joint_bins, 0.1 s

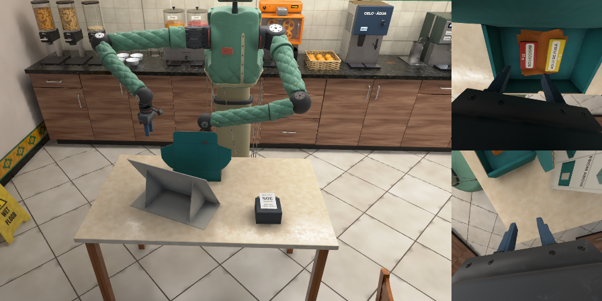R joints 96 79 -117 122 79 -71 -37, 583 -469 268, 0 0 -100, 99 -15 0, 41. L joints 68 13 -101 102 65 -79 79, 584 -163 127, 0 -1 -100, -23 -97 1, 64. Torso joints 903. Base. Camera 2132 -43 1136, -84 -1 -54, -1 100 1

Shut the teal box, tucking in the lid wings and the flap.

130 123 126 126 130 129 128 94 135 134 128 136 134 127 106 148 128 128 128 128
